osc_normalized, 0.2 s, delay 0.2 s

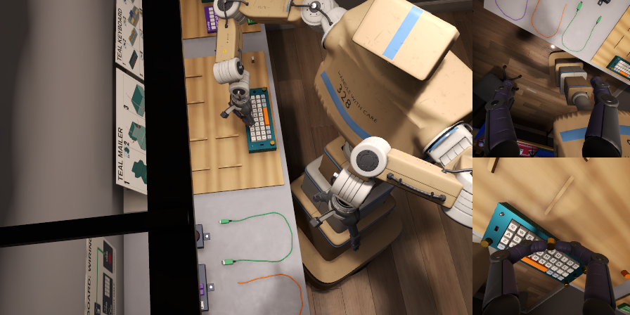R 262 -347 78, -1 0 -100, 14 -99 0, 10, tips 0 -14 129, 0 13 130. L 353 207 472, 0 0 -100, 0 -100 0, 126, tips 0 75 146, 0 -74 147. Base. Camera 721 395 1633, -21 -37 -91, -83 56 -3

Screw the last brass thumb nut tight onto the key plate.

[0.044, 0.218, -0.005, 0.013, -0.003, 0.489, 1.00, 0.000, 0.000, 0.000, 0.000, 0.000, 0.000, 0.001, 0.003, 0.000, 0.000, 0.000, 0.000, -1.00, 0.000, 0.000, 0.000, 0.000, 0.000, 0.000, 0.000, 0.000, 0.000]
